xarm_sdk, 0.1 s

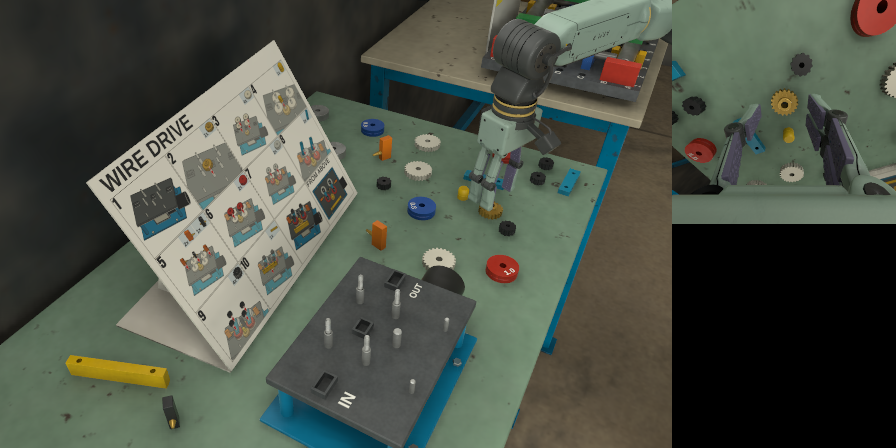R 643 35 872, 1 0 -100, 39 92 0, 58. Base. Camera 484 856 1467, 38 -66 -65, -87 -49 0
arm.set_servo_cartesian([642.6, 34.8, 872.0, 179.9, 0.3, 157.2])
arm.set_gripper_position(410)
base.move(0.0, 0.0, 0.0)

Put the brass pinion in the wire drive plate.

arm.set_servo_cartesian([642.5, 34.6, 856.3, 179.9, 0.3, 157.3])
base.move(0.0, -0.1, 0.0)
